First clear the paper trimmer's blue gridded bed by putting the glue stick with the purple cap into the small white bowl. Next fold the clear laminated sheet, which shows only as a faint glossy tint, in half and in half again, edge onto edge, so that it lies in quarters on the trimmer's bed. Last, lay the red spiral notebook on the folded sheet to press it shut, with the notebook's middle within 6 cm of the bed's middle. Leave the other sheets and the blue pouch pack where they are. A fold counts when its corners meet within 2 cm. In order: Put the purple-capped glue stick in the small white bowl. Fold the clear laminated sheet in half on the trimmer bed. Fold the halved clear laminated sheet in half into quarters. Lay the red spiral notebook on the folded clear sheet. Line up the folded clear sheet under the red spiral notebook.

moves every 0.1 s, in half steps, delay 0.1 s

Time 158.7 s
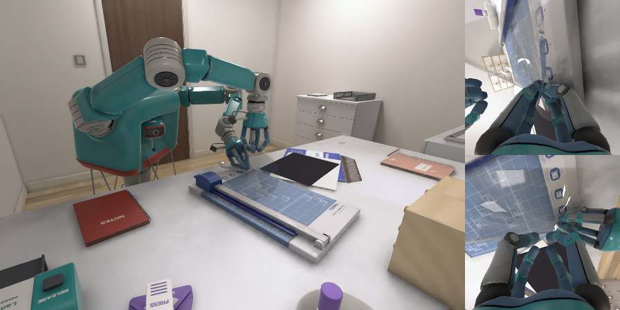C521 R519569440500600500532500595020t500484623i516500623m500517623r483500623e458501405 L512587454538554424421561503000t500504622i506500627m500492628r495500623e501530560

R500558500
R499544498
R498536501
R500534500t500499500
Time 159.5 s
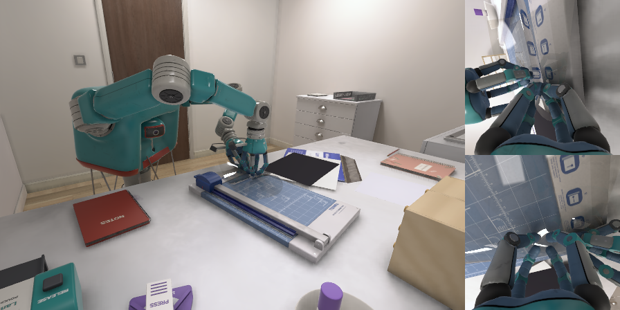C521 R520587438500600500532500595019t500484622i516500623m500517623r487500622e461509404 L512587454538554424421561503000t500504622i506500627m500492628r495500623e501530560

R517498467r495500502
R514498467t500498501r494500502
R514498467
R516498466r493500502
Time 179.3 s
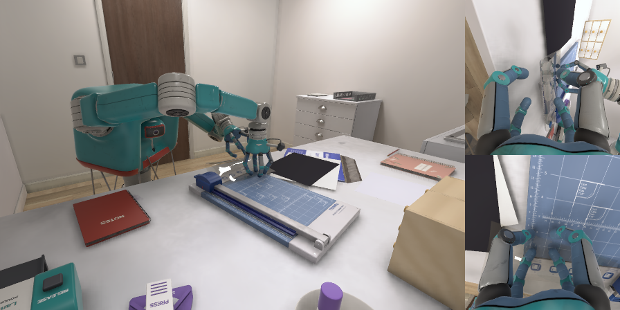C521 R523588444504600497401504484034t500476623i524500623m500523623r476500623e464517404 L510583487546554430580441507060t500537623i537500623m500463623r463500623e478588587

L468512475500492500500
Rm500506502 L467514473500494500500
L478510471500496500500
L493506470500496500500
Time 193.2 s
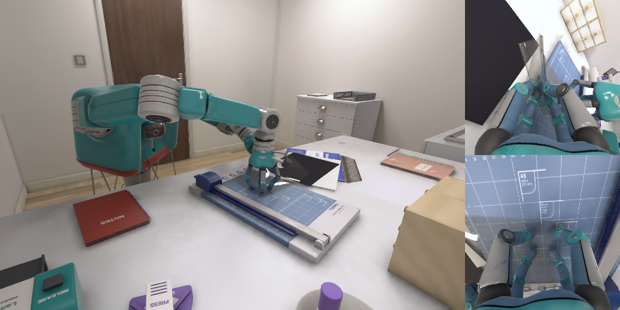C521 R523588415500600500400500507036t500476623i523500623m500525623r478500622e457518389 L535580450557550435540414468000t500505623i509500623m500491626r494500624e494567554

Ri501500500r499500501 L490490495518522477500
R498508501m500498500 L490492495518522477500
Rr498500500 L489494493519522476500
L489494493519522476500
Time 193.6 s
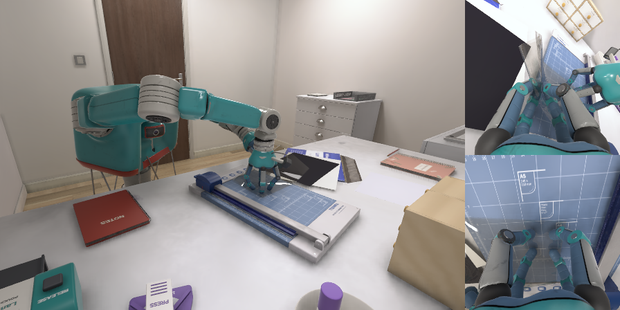C521 R523588415500600500400500507036t500476623i523500623m500525623r478500623e457518389 L533578449556549433517414452000t500504623i508500623m500491626r494500624e496562555

Rt500501500m500498500 L489494493519522476500
Rm500497500 L489494493519522476500
Ri502500500 L489494493518522477500
Ri502500501 L489496493518522477500
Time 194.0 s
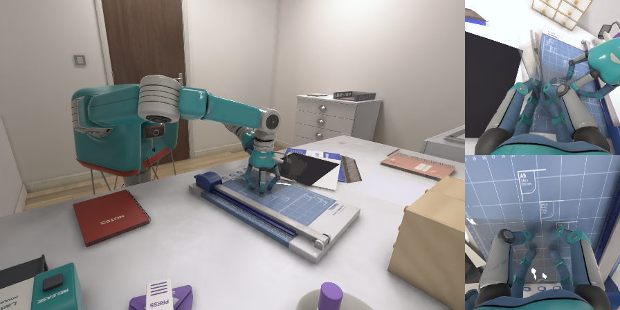C521 R523588415500600500400500507035t500476623i523500623m500525623r476500623e457518389 L531577447555548431493421439000t500505623i509500623m500491626r494500624e498557555

L489498493520522478500
Ri502500501 L488498495520520478500
L488498495519520476500
L489498493519522476500
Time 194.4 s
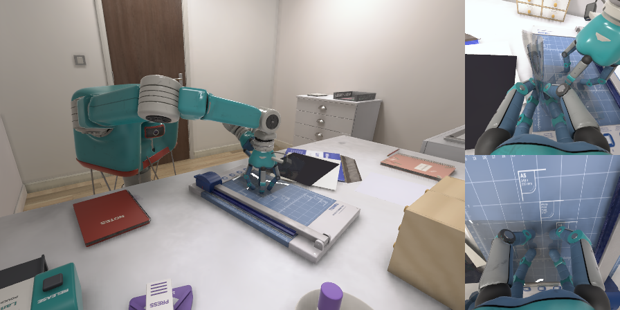C521 R523588415500600500400500507035t500476623i523500623m500525623r476500623e457518389 L529577446553548430470433432001t500505623i509500623m500491626r494500624e499551555

Rm500496501r500500501 L490500495519522476500e505466496
L489500493519520476500
L489500493519520476500
Ri502500501 L489504493519522476500
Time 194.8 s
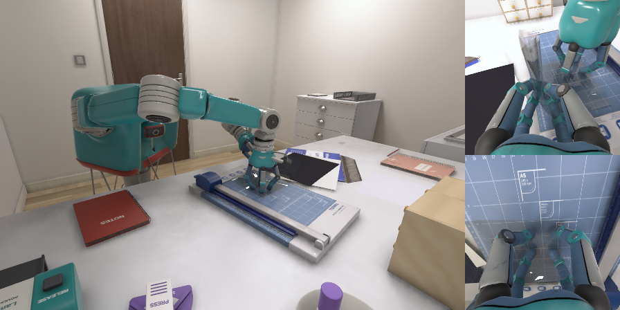C521 R523588415500600500400500507034t500477623i524500623m500524623r476500623e457518389 L527577444551548429448451430001t500505623i509500624m500491626r495500624e500545553

Ri502500501 L492504494516520476500
L492504494516520476500r542500446
L489506493519520476500
Rm500498500 L491506492519520476500
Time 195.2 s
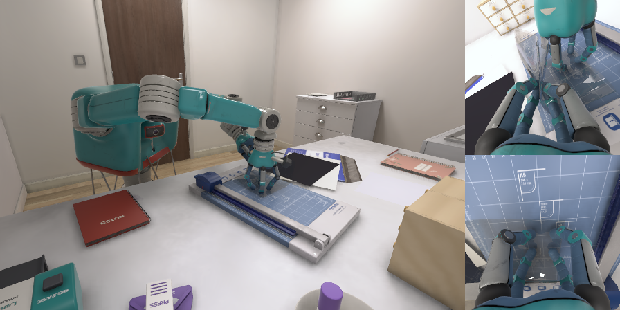C521 R523588415500600500400500507033t500477623i524500623m500523624r476500624e457518389 L525578443549548427430472434001t500505623i509500624m500491626r495500624e500540552

L491506492519522476500
L492508494519522476500i455500447
L493510495519520476500
Ri501500500 L492510494518520475500
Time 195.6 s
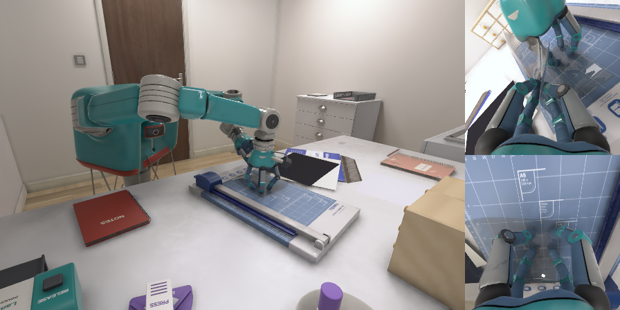C521 R523588415500600500400500507033t500477623i525500623m500523623r477500623e457518389 L523580442547549427417495444000t500505623i509500624m500491626r495500624e500535550

Rm500499499 L492510494518520475500e497474484
Ri500500501 L492512494519520476500
L492514494519522476500
Ri499500501m500501500r499500500 L495514494519522476500t500466467
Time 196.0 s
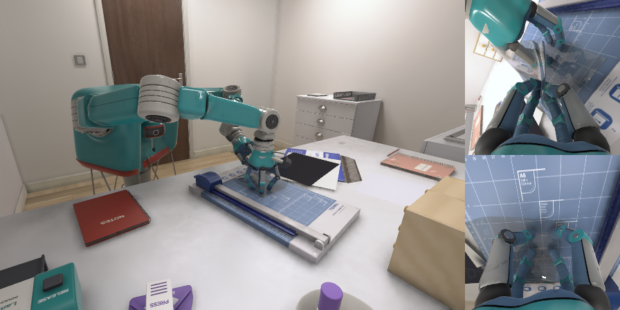C521 R523588415500600500400500507032t500477623i525500623m500522623r477500623e457518389 L522582441545550426411518458001t500505623i509500624m500491626r495500624e499530547

Rm500501500 L495514494519522476500
L496516495519520476500r542500447
L496516495519520476500
Rm500502501r499500500 L496518495519522476500
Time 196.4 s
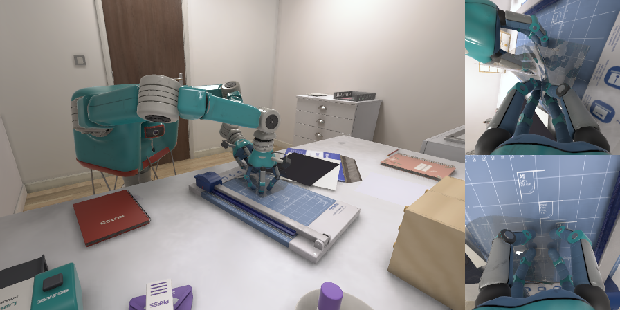C521 R523588414501600500400501507032t500477623i524500623m500522622r476500623e457518389 L521584440544552427412540475001t500505623i509500624m500491626r495500623e498526544

L497518497519522476500
L497516497518518477500
Rm500502501 L496516495514514483500
Rm500503501 L495514497511510491500
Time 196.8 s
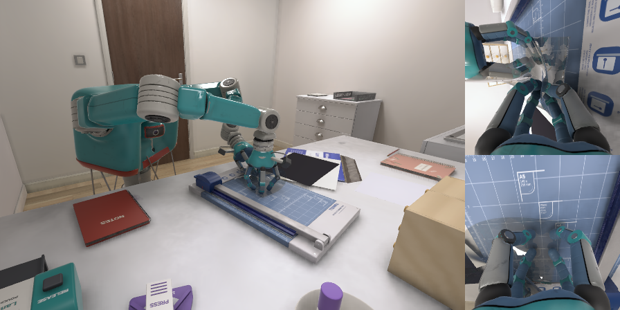C521 R523588414501600500400501507032t500477623i523500623m500522623r477500623e457518389 L521587440543553427418557493000t500505623i508500624m500491626r495500623e497523541

Rt500499500
L497508497503502500500
hold
Ri501500501m500504502
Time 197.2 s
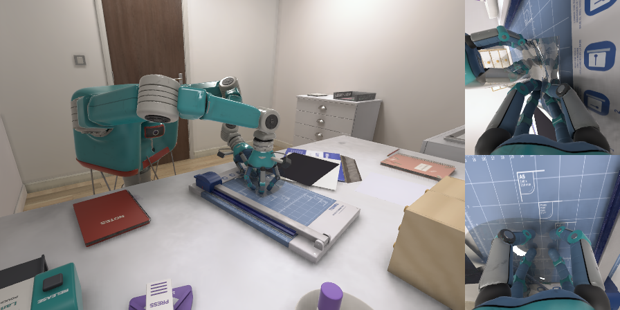C521 R523588414501600500400501507033t500476623i523500623m500522623r477500623e457518389 L521587440543553427420560497001t500505623i508500624m500491626r495500624e497523541

Ri502500501
hold
Rr497500501
Rm500505502
Rt500499501 Lm500547442
hold
Rm500506502r496500501
hold
Rr495500501
Ri503500501
Rm500507502
Rr494500501
hold
hold
Rm500508502
Rr493500501
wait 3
Ri504500502m500508503
Rr493500501
Rm500509503
Rt500498500
hold
hold
Rm500510503r494500502
hold
hold
Rt500499501i505500502
hold
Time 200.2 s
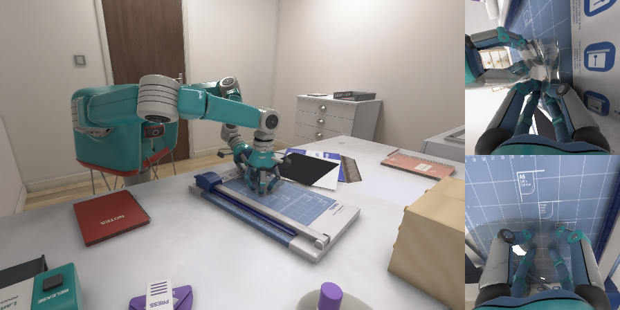C521 R523588414501600500400501507034t500476623i523500623m500523623r476500623e457518389 L521587439543553427420560497001t500505623i508500624m500491626r495500624e497523541

Rm500510503
hold
hold
hold
Rm500511502r494500501
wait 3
Rt500499500i506500502m500509503
Rt500499500m500508503
Rt500499500
R500506503t500502500i502500501m500505502r497500501
R498492501t500505500i496500500m500497500r504500500
R499472498i495500500m500495500r505500500
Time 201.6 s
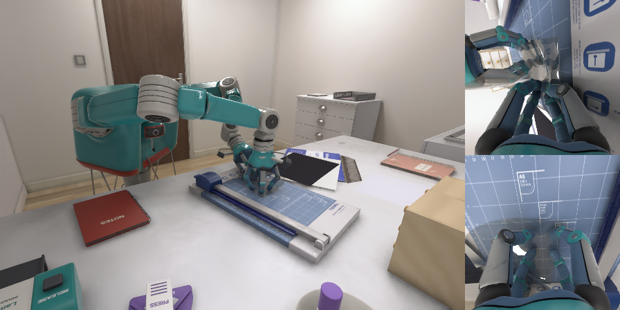C521 R523588414500600500400500507035t500477623i524500624m500525624r477500623e457518389 L521588439543553427420560497001t500505623i508500624m500491626r495500624e497523541

R493454477500504500500t500505500i494500500m500494500r506500500
R485448445500508500500t500504500i495500500m500494500
R479444429502510499500t500503499i495500498m500495498r504500498
R479440429500510500500t500518490i474500484m500474485r525500485
